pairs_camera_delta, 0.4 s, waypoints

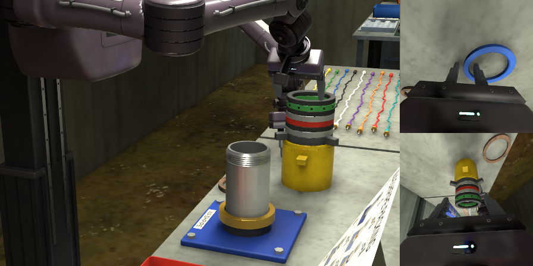R 224 -91 1322, 22 58 78, -94 -10 34, 85. L 263 58 1710, 5 100 5, 99 -5 16, 34. Camera 583, 0 -95 -30

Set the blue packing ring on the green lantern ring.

R: position x=+0 y=+0 z=+0 | L: position x=+0 y=+0 z=+0 grip=-34
